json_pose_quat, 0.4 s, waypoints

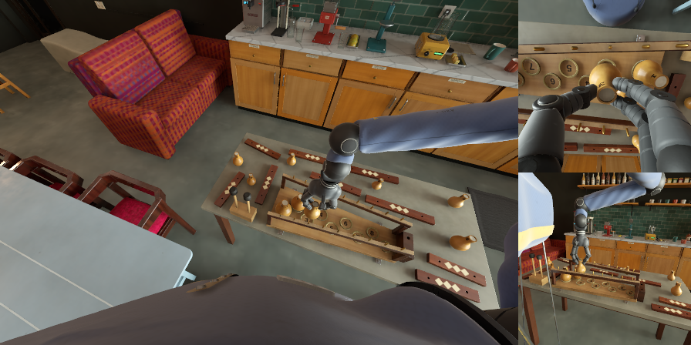R 494 -217 193, 1 0 -100, 32 95 0, 18, tips 0 -21 176, 15 21 178, -15 18 178. Base. Camera 129 -4 932, 57 3 -82, 5 -100 0
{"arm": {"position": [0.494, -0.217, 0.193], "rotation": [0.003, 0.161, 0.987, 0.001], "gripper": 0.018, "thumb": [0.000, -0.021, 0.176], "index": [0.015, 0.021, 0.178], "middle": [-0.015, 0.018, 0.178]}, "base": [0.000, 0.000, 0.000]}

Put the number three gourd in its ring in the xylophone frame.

{"arm": {"position": [0.494, -0.212, 0.173], "rotation": [0.005, 0.163, 0.987, -0.002], "gripper": 0.003, "thumb": [0.000, -0.014, 0.174], "index": [0.015, 0.014, 0.176], "middle": [-0.015, 0.013, 0.177]}, "base": [0.000, 0.000, -0.001]}
